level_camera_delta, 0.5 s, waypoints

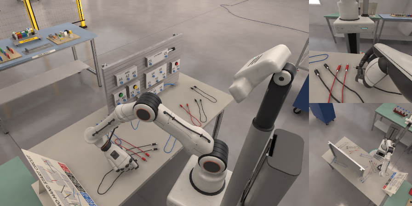R -106 1068 783, 45 84 31, 57 -1 -82, 0, tips 25 51 154, 26 79 157, 10 64 89, -14 60 80, -31 59 73. Base. Camera 1093, 0 63 78, 100 -1 0

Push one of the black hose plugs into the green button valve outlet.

R480454503499485513500t501506498i500495498m500499501r500500500l501500501 B500500500
